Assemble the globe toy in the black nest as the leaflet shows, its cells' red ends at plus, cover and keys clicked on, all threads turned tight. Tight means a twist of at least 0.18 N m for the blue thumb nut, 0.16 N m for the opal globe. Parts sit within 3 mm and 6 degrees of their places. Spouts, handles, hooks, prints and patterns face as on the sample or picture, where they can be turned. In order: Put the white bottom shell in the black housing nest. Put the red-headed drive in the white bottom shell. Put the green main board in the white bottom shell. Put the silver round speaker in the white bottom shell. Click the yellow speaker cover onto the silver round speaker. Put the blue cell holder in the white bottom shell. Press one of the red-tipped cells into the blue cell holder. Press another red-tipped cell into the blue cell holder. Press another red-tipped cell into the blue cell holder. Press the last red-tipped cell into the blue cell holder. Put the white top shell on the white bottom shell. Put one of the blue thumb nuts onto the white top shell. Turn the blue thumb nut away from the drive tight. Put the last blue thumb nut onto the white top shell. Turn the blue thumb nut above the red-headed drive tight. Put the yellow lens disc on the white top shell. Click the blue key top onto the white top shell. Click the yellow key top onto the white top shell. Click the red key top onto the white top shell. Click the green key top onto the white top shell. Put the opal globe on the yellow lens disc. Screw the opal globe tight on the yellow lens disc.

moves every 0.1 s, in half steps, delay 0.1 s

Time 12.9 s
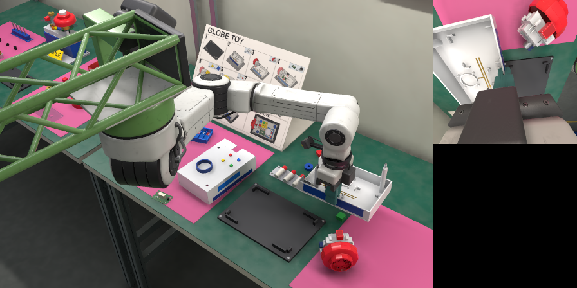C540 R547737473500600500438500421002e476677514

R373494492500504500500
R373500492500506500500
R375506492500506502500
R381518493500504502500
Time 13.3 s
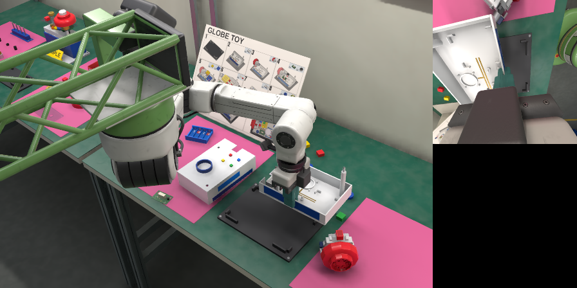C540 R524737472500600500436500424002e458678517

R395530494500504500500
R428544494500504500500
R461554497
R486556498
